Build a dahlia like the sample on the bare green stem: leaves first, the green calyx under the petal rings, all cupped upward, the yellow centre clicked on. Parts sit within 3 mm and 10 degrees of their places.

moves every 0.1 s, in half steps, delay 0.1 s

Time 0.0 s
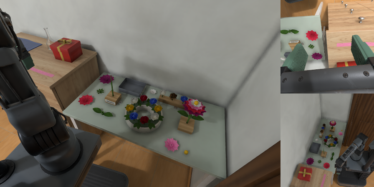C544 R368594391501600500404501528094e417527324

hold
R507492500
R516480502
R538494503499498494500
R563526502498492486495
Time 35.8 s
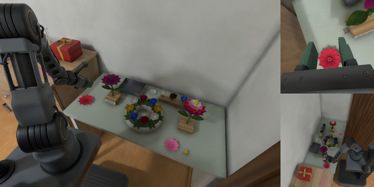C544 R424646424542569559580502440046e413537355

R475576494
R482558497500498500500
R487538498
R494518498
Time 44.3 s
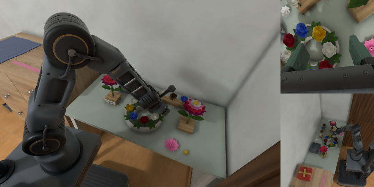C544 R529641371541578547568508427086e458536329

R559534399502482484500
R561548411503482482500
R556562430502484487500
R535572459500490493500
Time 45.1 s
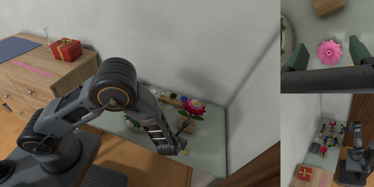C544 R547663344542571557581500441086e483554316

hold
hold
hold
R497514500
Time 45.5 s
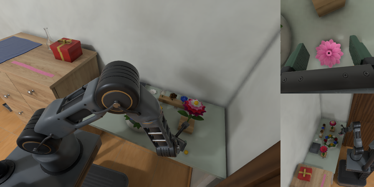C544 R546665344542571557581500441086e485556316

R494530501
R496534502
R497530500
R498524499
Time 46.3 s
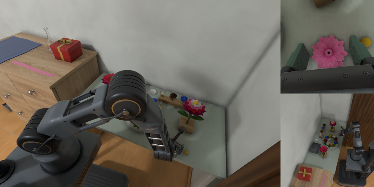C544 R545675344542571557581500441086e489562316

R500500500500500500497
R500500500500500500496
hold
R500500500500500500497
hold
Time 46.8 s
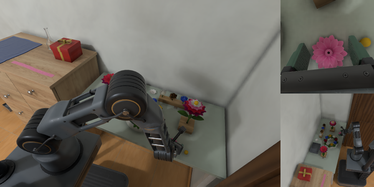C544 R545675344542571557581500441082e489562316

R500500500500500500497
hold
R500500500500500500497
hold
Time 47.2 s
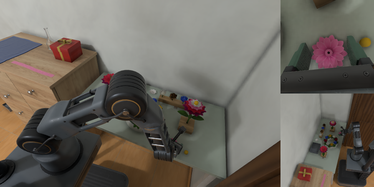C544 R545675344542571557581500441076e489562316

R500500500500500500497
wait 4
R495484506
R488464513
R477442521
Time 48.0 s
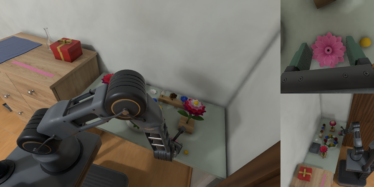C544 R545673344542570557581500441073e488561316

R471424526
R469404532500502500500
R468392541500506500500
R472390551500512500500
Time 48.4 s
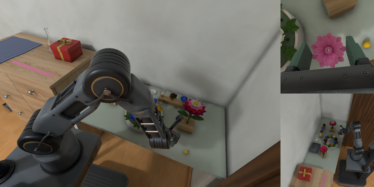C544 R540657350542571557580500440073e477547319

R479394562502518501500
R479408579502520504500
R476426594504520505500
R463448604502516507500
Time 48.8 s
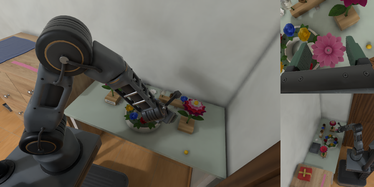C544 R534634364548571551572501431073e456534325

R446466607500510507500
R429478600495504504500
R417486590493498500500
R403488578490492497500
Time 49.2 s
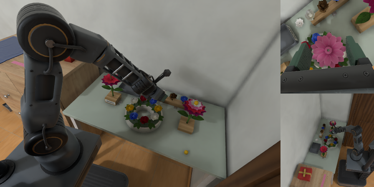C544 R523625386550573546566502425073e445531330

R393488565489490495500
R388484554492492494500
R386482548496496495500
R384478546502498497500
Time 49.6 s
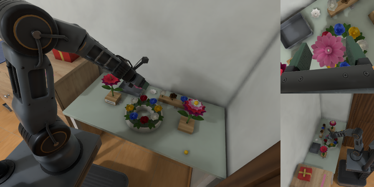C544 R500622402551575543570494428073e435529330

R386476550508500499500
R393480558512502501500
R402486562510502503500
R420500558508500503500
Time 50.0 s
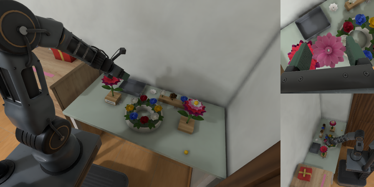C544 R475617413552571546569496428073e427527328

R441516546
R466524530500498503500
R484526515
R495514506
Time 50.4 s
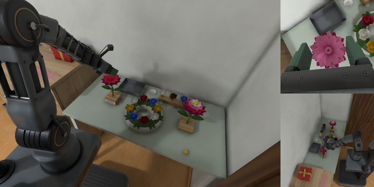C544 R461619423551571548569499428073e426529335

R499504502
hold
hold
hold
R502504501
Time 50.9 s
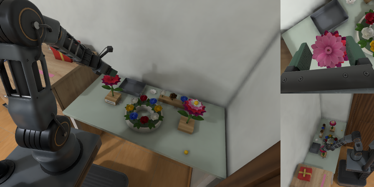C544 R461621424551571549569500428073e426529337

R502508501
R500510500
R501510498
R500510500
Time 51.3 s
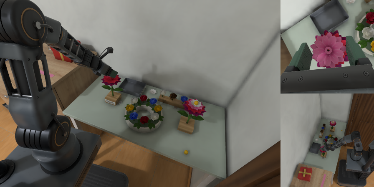C544 R461622424551571549569500428073e426530338

R500510500
R500510500
R500510500
R500510500
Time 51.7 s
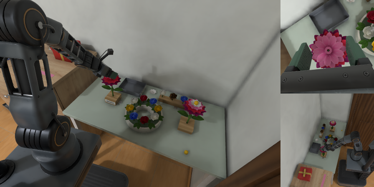C544 R461625424551571549569500428073e427530339

R500510500
R500510500
R500510500
R500510500
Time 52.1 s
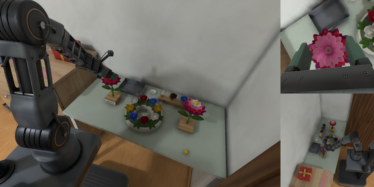C544 R461627424551571549569500428073e427531341

R501508498500500500511
R500504500
R500502500
R500500500
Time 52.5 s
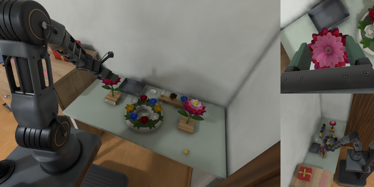C544 R461628424551571549570500428073e427531342

hold
hold
hold
hold
R510484503
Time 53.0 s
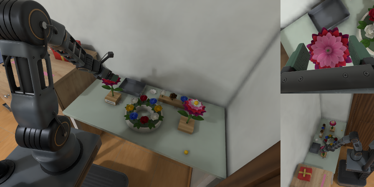C544 R461629424551571549570500428084e427531342

R522470507
R549474511504506498500
R576486518506510499495
R591500522506510499500
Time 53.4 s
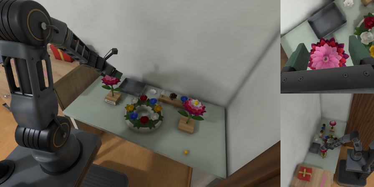C544 R469624426553570549567501426084e428531341

R597508524504508498489
R596516528
R595522530501502498483
R592526530501498498500
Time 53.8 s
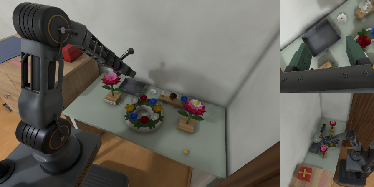C544 R490626431555569547564502423070e436535348

R590530533501496498496
R587540534501494498500
R581550532498494499500
R573560529497494500500
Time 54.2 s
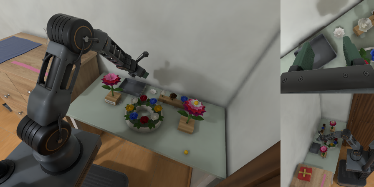C544 R509634438554568549566502425062e447543358

R565568526497494500500
R557578520496494502500
R548584515496496502500
R539582514
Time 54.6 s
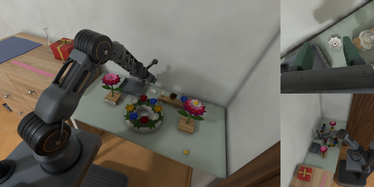C544 R523650443551570549569500428062e459556366

R532572514
R525552511
R515534506
R505516504
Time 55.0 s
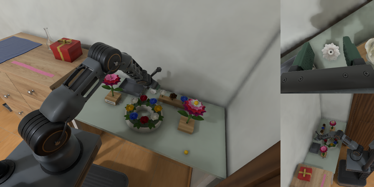C544 R530664445551571549569500428062e466570372

hold
hold
hold
R500500500
R500508500
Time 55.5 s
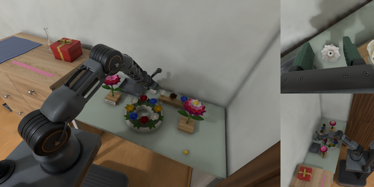C544 R530665445551571549569500428062e467572372

R498524499
R498534496
R498532499
R498526499
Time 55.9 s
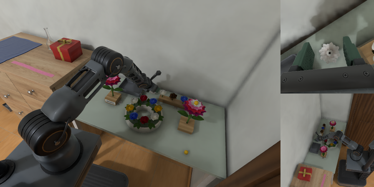C544 R530671445551571549569500428062e468574373

R500522500
R500516500
hold
hold
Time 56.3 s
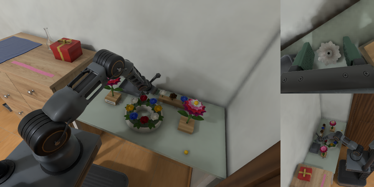C544 R530675445551571549569500428062e468578374

hold
R500500500500500500497
R500500500500500500496
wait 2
R500500500500500500497
hold
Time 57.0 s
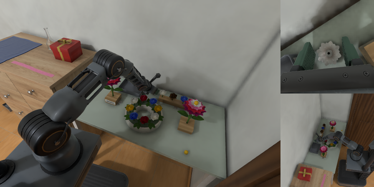C544 R530675445551571549569500428058e468578374

R500500500500500500497
hold
R500500500500500500497
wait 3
R492484497
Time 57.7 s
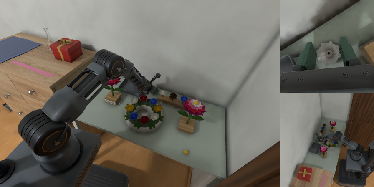C544 R530675445551571549569500428052e468578374

R482464494
R473442493
R465428490
R462418487
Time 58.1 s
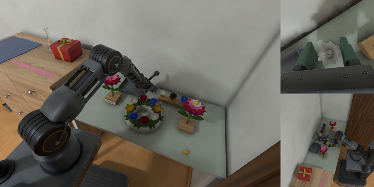C544 R527670444551571549569500428052e466571373

R459412488501500498500
R458408489504502498500
R461408489505504496500
R458410486506506495500
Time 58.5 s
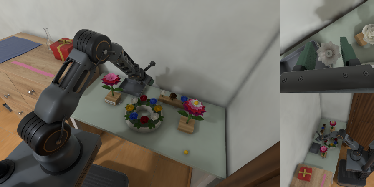C544 R518648441552569550569500428052e457555366

R450414483508508496500
R443422480507508498500
R435430477504506498500
R426442473500506500500
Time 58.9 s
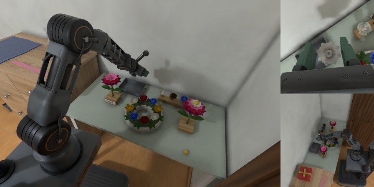C544 R508631438556565551566502425052e446542357

R417454471
R411466472498500503500
R407474471495498504500
R405482475494494505500
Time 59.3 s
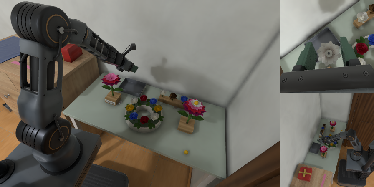C544 R491619433558564550563502423052e435533345

R404490479494492505500
R413506481492490504500
R429520482492490504500
R454528488495494504500
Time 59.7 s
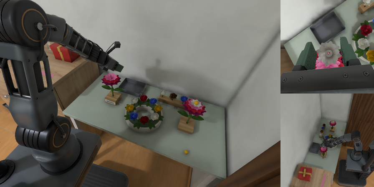C544 R469616427553569549568501426052e428529337

R476526495
R493516500
R498506499
hold
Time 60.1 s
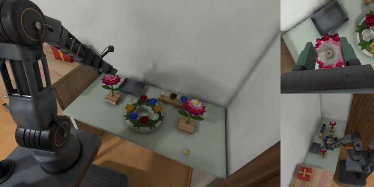C544 R462621425551571549569500428052e427529337

hold
hold
R500504500
R500508500
R500510500
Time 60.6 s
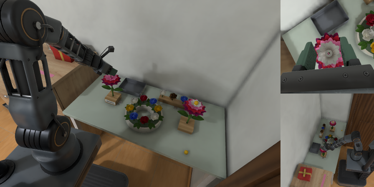C544 R462621425551571549569500428052e427530338

R500510500
R502510501
R502510501
R500508500
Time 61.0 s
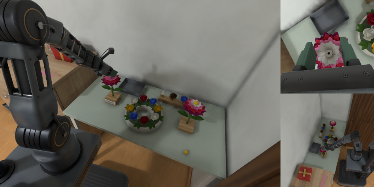C544 R462624425551571549569500428052e427530339

R498508499
R500510500
R502510501500500500507
hold
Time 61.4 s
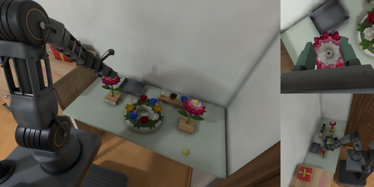C544 R462626425551571549570500428052e427531341

hold
hold
hold
hold
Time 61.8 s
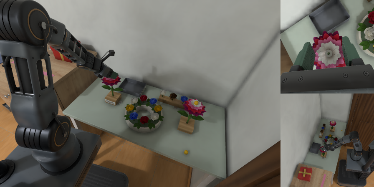C544 R462626425551571549570500428059e427531341

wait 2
R505484494
R514464488
R530446480502500497500
R546440472505502496500
